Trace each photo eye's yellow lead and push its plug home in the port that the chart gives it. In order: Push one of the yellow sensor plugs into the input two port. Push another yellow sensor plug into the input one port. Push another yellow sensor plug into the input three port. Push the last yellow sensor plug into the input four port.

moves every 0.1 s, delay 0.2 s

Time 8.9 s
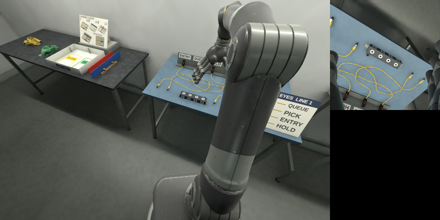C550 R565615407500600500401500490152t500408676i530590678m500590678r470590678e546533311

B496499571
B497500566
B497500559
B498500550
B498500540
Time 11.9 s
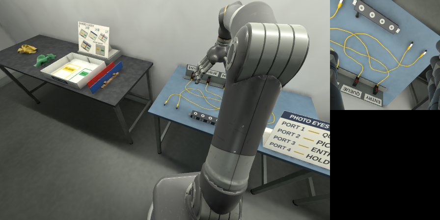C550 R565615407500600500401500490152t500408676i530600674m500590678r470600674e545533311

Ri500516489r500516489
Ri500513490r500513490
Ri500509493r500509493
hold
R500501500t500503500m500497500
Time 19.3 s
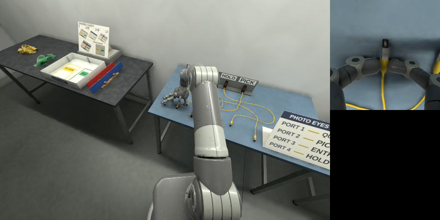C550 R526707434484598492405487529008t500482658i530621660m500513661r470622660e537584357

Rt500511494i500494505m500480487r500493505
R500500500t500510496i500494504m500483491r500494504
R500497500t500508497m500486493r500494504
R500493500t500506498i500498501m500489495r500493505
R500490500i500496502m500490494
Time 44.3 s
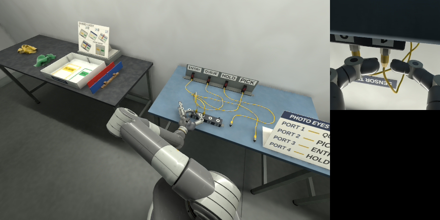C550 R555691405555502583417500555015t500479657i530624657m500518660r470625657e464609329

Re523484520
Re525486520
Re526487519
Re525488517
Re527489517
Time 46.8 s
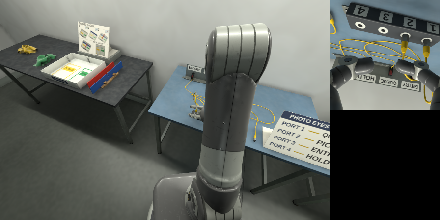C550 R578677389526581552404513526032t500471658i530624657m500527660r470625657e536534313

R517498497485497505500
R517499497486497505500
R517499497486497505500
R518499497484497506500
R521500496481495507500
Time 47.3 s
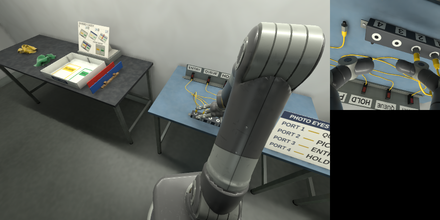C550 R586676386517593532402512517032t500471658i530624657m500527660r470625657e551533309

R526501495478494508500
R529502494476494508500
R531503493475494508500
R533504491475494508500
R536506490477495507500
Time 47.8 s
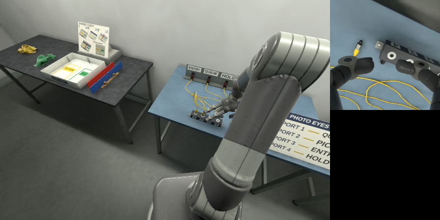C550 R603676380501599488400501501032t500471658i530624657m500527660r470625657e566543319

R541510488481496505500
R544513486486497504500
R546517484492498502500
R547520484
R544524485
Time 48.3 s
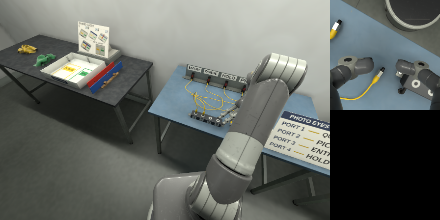C550 R624681373495593463400493495032t500471658i530624657m500527660r470625657e580561331

R540526487
R530523491
R520517495
R508508498
R502502500
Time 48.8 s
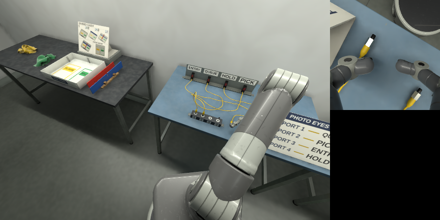C550 R643693367495592462400493495032t500471658i530624657m500527660r470625657e591573333

hold
hold
R504505497500498500500t500496500m500504500
R508511493500496500500
R510514492499495500500
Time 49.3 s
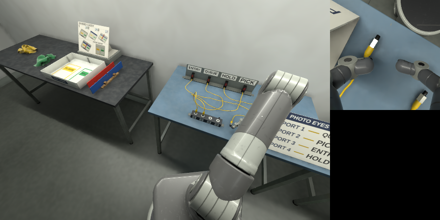C550 R645695366496592462400493493035t500470658i530624657m500529660r470625657e592574333

R509514493499494500500
R508514494499494500500
R507515495499495500500
R505514497500497500500
R502512499
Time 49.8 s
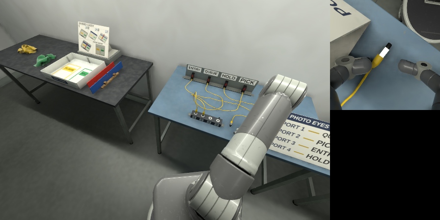C550 R649702363499592460402492484040t500467658i530624657m500531660r470625657e595579334

R500508500
R500506500500500500500m500499500
R499503501500501500500
R497501501501502500500t500502501
R494501502503505501500t500505500i500499501m500496498r500498501
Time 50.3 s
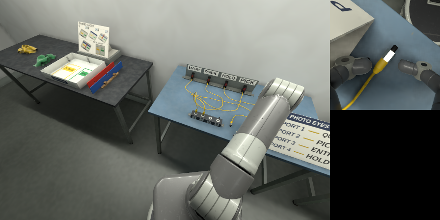C550 R650706363499592460402492484040t500467657i530624657m500530660r470625657e596582334

R492501502505509502500t500508498i500493506m500490496r500493506
R492501503507512502500t500511496m500484493r500493506
R493500503508513501500t500511496i500492506m500485493r500492506
R494499503509514501500t500511497i500492506m500486495r500492506
R495499502510515501500t500508498i500492506r500492506
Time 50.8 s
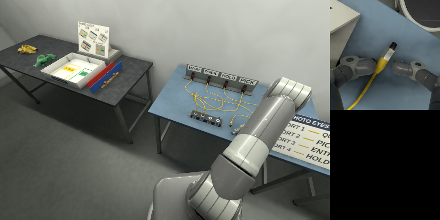C550 R646707364492595471400492500015t500477655i530618663m500516654r470617663e598578330

R496500502510515500500t500506499i500492505m500496501r500492505
R495500502509514500500t500504500i500492505m500501504r500492505
R495501502507510500500t500502500i500492505m500503504r500492505
R498502501504506500500i500492505m500504504r500492505
R499502500t500502501i500493504m500501502r500493504
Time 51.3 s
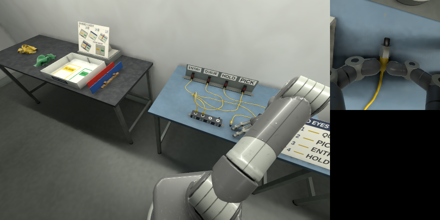C550 R643706366487599489403490524008t500482656i530606671m500513656r470606671e601571323

Ri500499500m500501502r500497501
Rt500500501i500505497r500502499
Rt500500501i500510494r500506496
Ri500507496r500505497
Ri500498501r500499500
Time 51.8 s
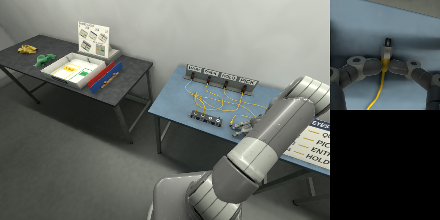C550 R643707366486599491404489526009t500483657i530607670m500515659r470607670e601571322

Rt500499500i500493504m500501500r500496503
Rt500498500m500502500
Rt500496500m500504500
Rm500503500r500499500
Rm500501500r500497501
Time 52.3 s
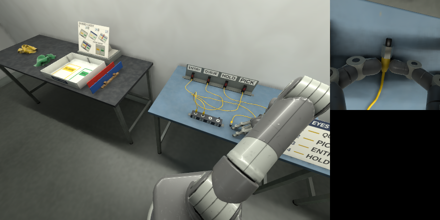C550 R643707366486599491404489526014t500481657i530601673m500518659r470606671e601571322

hold
hold
R498500499
R496501498r500497502
hold
R498501499
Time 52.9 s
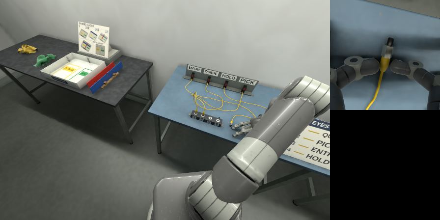C550 R643707366486599491404489526016t500479657i530601673m500518659r470605671e601571322

hold
Rt500504501i500524483m500497501r500520486
hold
Rt500504501i500519486m500496501r500517487
Rt500503501m500496501
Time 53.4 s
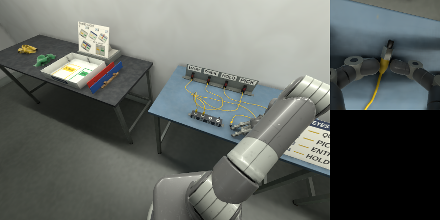C550 R642707366486599491404489526012t500482657i530618662m500517660r470619662e601570322

Rt500502498i500499501m500493496r500500499
Rt500507496i500493506m500485491r500496503
Rt500511493m500479486r500493506
Ri500492506m500481488r500493505
R500499501t500513494i500492506m500480489r500495504
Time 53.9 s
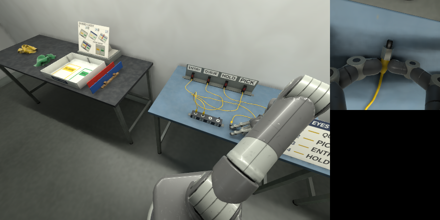C550 R642707365486599491404489526006t500484656i530619662m500513659r470616664e600570322

R500496501i500492506r500495503
R499492501i500492505m500480488r500493504
R497490503i500492505r500495503
R496488505i500492505r500493504
R495487506i500492505r500493504
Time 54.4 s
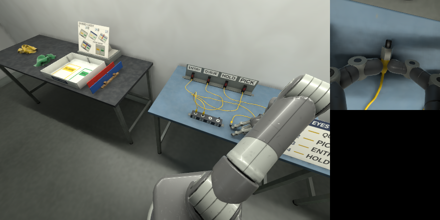C550 R641704366487599491404489526005t500485657i530607670m500513660r470607670e599569321

R496489504
R498495502r500495502
hold
Rr500497501
Rr500496502
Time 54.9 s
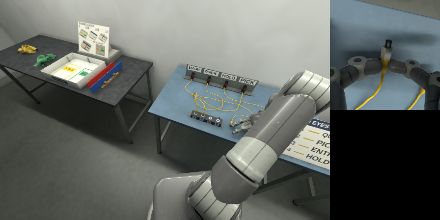C550 R640700368487599491404489526005t500485657i530600675m500513660r470598675e597566321

R498494500503500500500e496493497
R495485501507499499500e493481488
R490477502512499498500
R486473504515499497500
R484474506517498497500
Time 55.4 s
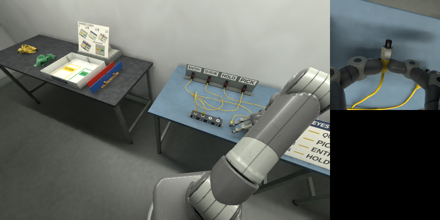C550 R638695369488599501404488524005t500485657i530599675m500513660r470594677e595559316

R481479508518498497500
R480483508519498497500
R480487508519498498500
R480490508518498498500
R479492509518498497500
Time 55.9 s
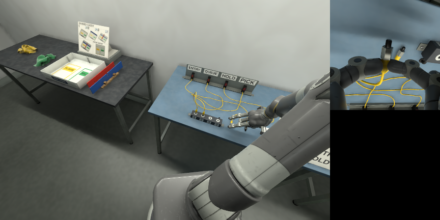C550 R627683374494593536402488516005t500485657i530599675m500513660r470594677e593546297

R480495509518498497500
R482497507517498498500
R483497507516498498500
R483497509516498498500
R482497510517497498500
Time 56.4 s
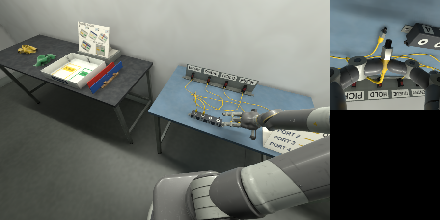C550 R616681379497579562401490509005t500485657i530599675m500514660r470594677e605551274

R482498509518498498500
R482498509518498497500e536566453
R482498510517498497500e527558468
R483499510516499498500e518545484
R483500510516499498500e515541490
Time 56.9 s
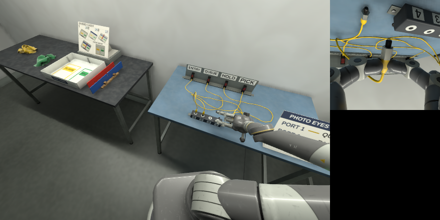C550 R607679384498560580400493503005t500485657i530599675m500514660r470594677e624578252

R480501510517498498500e516549489
R477502511518498497500e516558491
R475504513518498497500e513564498
R473505514518498497500e510562505
R472509515518498497500e508559515
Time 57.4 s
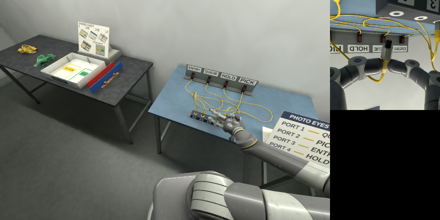C550 R596679391498532595400498498005t500485657i530599675m500513660r470594677e632604249

R471514516518498497500
R476516513512498498500e502538528
R484515508505499499500e503507531
R492509504e501499521
Re500500507
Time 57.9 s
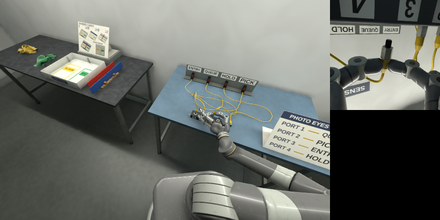C550 R582686398495508600400503495005t500485657i530599675m500513660r470594677e634626261

hold
R501500500500500500500m500479486
hold
hold
R500503499e500498504
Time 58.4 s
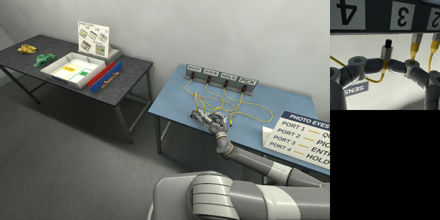C550 R582686398496508600400503495005t500485657i530599675m500513660r470594677e634626262

R500505499e500497507
R500505499e500497507
R500505499e500496509
R500505500
R500505501
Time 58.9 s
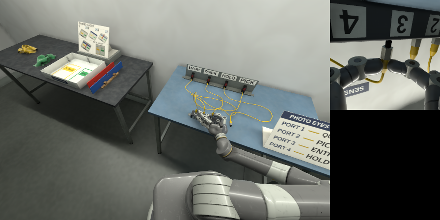C550 R582688398496508600400503495005t500485657i530599675m500513660r470594677e634625266

R500504500
R499503499
R499503500
R499503500500500500500
R499503500
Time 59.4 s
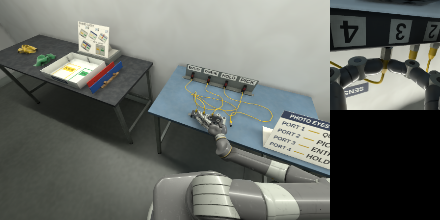C550 R582690398496507600400503495005t500485657i530599675m500513660r470594677e634626267

hold
hold
R499504499
R499505500
R499507500
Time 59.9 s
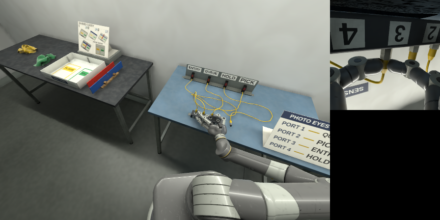C550 R582690398495507600400503495005t500485657i530599675m500513660r470594677e634626267

R499508500
R499509500
R500509500
hold
R500505500
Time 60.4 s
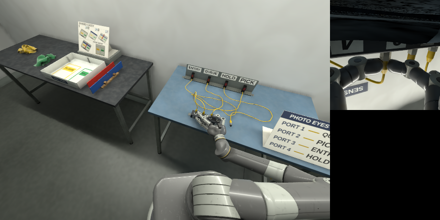C550 R582692398496507600400503495005t500485657i530599675m500513660r470594677e634628268

hold
R500505500
hold
R500502500
R500500500
R500499500
R500498500
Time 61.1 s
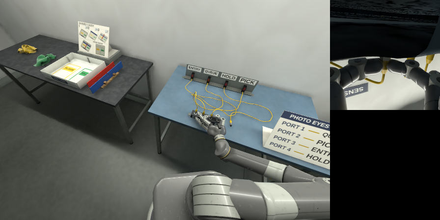C550 R582692398496507600400503495005t500485657i530599675m500513660r470594677e634627267

hold
hold
Rt500506497m500489494
Rt500500499m500499500
Rt500498500m500501500
Rt500497500m500503500
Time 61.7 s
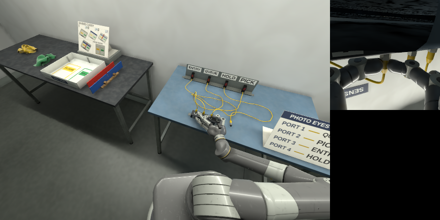C550 R582692398496507600400503495007t500484657i530599675m500514660r470594677e634627267

Rt500496500m500503499
Rm500503500
Ri500502499r500502499
Ri500513492r500516491
R500500497t500499501i500515491r500517491
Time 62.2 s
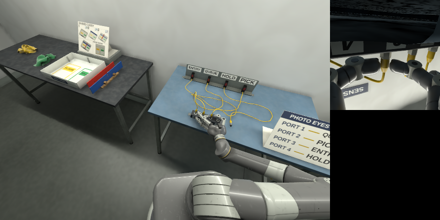C550 R582691398496507600400503495014t500480657i530600674m500518660r470595676e634627267

R500499491i500514491r500516490e500494497
R501496484t500494501i500511492m500506500r500516489e501483497
R502493479498501501500i500510491r500513490e501474496
R501493482i500506495r500510492e501475496
Ri500505496
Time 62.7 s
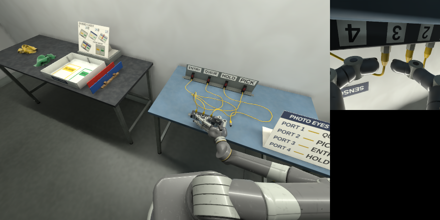C550 R582690391496509600400502496022t500476658i530619662m500522660r470621661e634620265

R500500499i500505496r500504496
R500501500500500500500i500504496r500503497
Rr500503497
R502494496495501502500r500504496e499486494
R505486489488503505500r500504496e497461487
